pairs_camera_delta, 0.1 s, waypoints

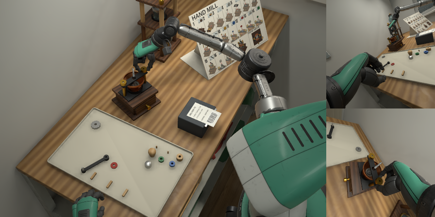R -76 -159 1398, -1 63 78, -100 1 -3, 9, tips 13 31 125, 17 65 125, 7 45 70, -10 42 62, -21 41 56. L -194 297 1092, 14 10 98, 21 97 -13, 16, tips 15 -32 124, 21 -62 125, 4 -62 125, -13 -63 122, -28 -65 109. Base. Camera 2004, -1 -63 -78

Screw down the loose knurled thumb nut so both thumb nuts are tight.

R: position x=+0 y=+0 z=+0 rotation rx=-0.5 ry=+0.4 rz=-0.3 grip=-9 thumb thumb_x=+7 thumb_y=+14 thumb_z=-4 index index_x=+1 index_y=-12 index_z=-4 middle middle_x=+0 middle_y=+0 middle_z=-1 ring ring_x=+0 ring_y=+0 ring_z=+0 little little_x=+0 little_y=+0 little_z=-1 | L: position x=+0 y=+0 z=+0 rotation rx=+0.1 ry=-0.1 rz=+0.4 grip=+1 thumb thumb_x=+0 thumb_y=+0 thumb_z=+0 index index_x=+0 index_y=+0 index_z=+0 middle middle_x=+0 middle_y=-1 middle_z=+0 ring ring_x=+0 ring_y=-1 ring_z=+0 little little_x=+0 little_y=+1 little_z=+0 | base forward=+0 left=+0 turn_left=+0.0
